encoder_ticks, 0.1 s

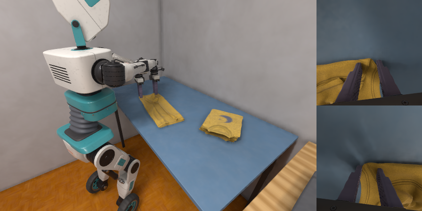R joints 82 -15 -101 11 -84 82 60, 608 -33 20, -2 -3 -100, -55 -83 4, 34. L joints 90 14 -108 79 -85 71 -149, 489 40 18, -2 -3 -100, 55 83 -4, 34. Torso joints 328. Base. Camera -326 -747 555, 70 51 -50, 58 -82 -4
2976,1874,896,2175,1096,2984,2734,34,3073,2207,818,2952,1086,2861,348,34,328,0,0,2048

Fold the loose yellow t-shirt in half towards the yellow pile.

2967,1856,896,2134,1096,2981,2713,34,3067,2205,816,2948,1082,2856,347,34,328,0,0,2048
